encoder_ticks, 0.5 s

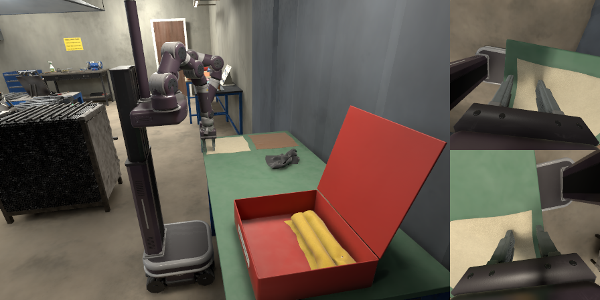R joints -52 36 74 57 2 14 -39, 258 66 18, -2 -1 -100, -100 1 2, 46. L joints 13 57 35 113 0 -24 -104, 263 238 20, -2 0 -100, 100 -1 -2, 48. Torso joints 884. Base. Camera 182 -1377 631, 11 91 -40, 99 -14 -4
1457,2458,2891,2699,2067,2202,1604,46,2197,2695,2444,3333,2053,1777,866,48,884,0,0,2048

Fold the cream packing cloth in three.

1457,2481,2887,2685,2072,2194,1600,46,2199,2713,2445,3315,2049,1777,867,48,884,0,0,2048
